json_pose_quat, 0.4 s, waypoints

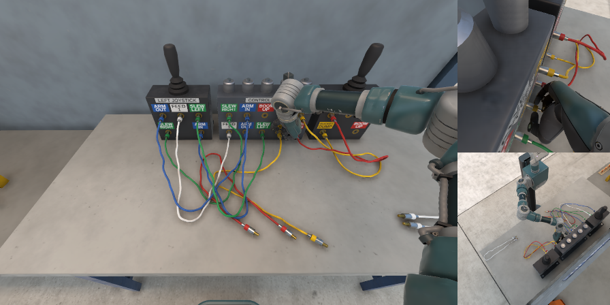R 664 -194 63, 40 35 -85, 0 -93 -38, 7, tips 14 34 104, 17 66 108, 6 45 63, -10 43 56, -22 42 51. Base. Head 0 47. Camera 135 -4 516, 68 0 -73, 0 -100 0
{"arm": {"position": [0.664, -0.194, 0.063], "rotation": [0.190, -0.960, 0.037, -0.201], "gripper": 0.007, "thumb": [0.014, 0.034, 0.104], "index": [0.017, 0.066, 0.108], "middle": [0.006, 0.045, 0.063], "ring": [-0.010, 0.043, 0.056], "little": [-0.022, 0.042, 0.051]}, "base": [0.000, 0.000, 0.000], "head": [0.000, 0.821]}

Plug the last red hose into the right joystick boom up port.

{"arm": {"position": [0.605, -0.185, 0.139], "rotation": [0.152, -0.955, 0.128, -0.220], "gripper": 0.009, "thumb": [0.017, 0.030, 0.106], "index": [0.017, 0.065, 0.108], "middle": [0.006, 0.044, 0.070], "ring": [-0.010, 0.041, 0.063], "little": [-0.021, 0.040, 0.057]}, "base": [0.000, 0.000, -0.001]}
